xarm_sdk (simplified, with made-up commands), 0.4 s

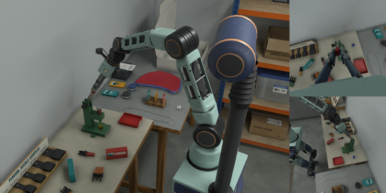R 622 -80 279, 51 8 -86, 16 -99 0, 18. Base. Camera -209 946 1121, 40 -72 -57, -87 -49 1
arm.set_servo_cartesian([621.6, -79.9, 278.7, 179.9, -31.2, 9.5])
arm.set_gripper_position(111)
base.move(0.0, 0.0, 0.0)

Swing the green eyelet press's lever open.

arm.set_servo_cartesian([715.5, -63.9, 278.4, 180.0, -32.1, 9.5])
arm.set_gripper_position(87)
base.move(-0.3, 0.0, 0.0)
